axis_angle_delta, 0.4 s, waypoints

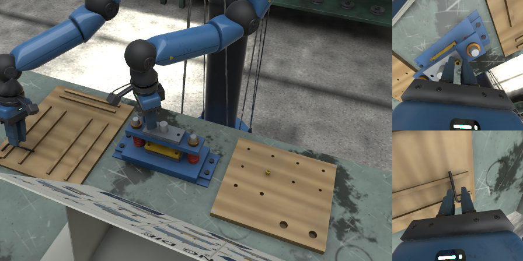R 583 -520 39, 34 -4 -94, 93 -13 34, 20. L 496 -128 123, 0 0 -100, -80 -60 0, 20. Base. Camera 1111 138 842, -64 -14 -75, -22 98 1

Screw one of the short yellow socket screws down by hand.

right position: 0.0 0.0 0.0
left position: 0.0 0.0 -0.1; rotation: 0.08 0.03 -1.00 0.2; gripper: 0.0
base: 0.0 0.0 0.0
